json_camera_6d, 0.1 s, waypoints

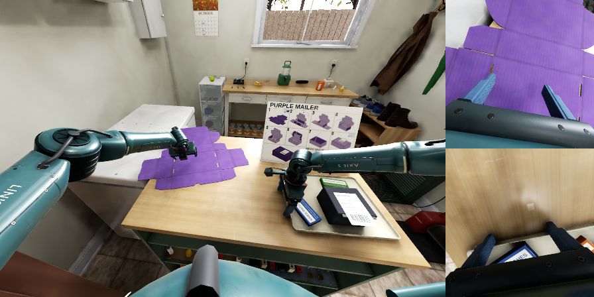R 240 202 587, -1 78 63, 9 -63 77, 100. L -188 37 750, -10 34 94, 98 -13 15, 90. Base. Camera 540, 0 -78 -63
{"right": {"position": [0.240, 0.202, 0.587], "rotation": [-0.996, -0.063, 0.064, 0.089, -0.629, 0.773], "gripper": 0.100}, "left": {"position": [-0.188, 0.037, 0.750], "rotation": [-0.170, -0.932, 0.320, 0.981, -0.128, 0.147], "gripper": 0.090}, "base": [0.000, 0.000, 0.000]}

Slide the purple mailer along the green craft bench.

{"right": {"position": [0.271, 0.204, 0.585], "rotation": [-0.996, -0.058, 0.071, 0.092, -0.628, 0.773], "gripper": 0.100}, "left": {"position": [-0.187, 0.051, 0.761], "rotation": [-0.168, -0.936, 0.308, 0.981, -0.128, 0.146], "gripper": 0.090}, "base": [-0.001, 0.000, 0.000]}
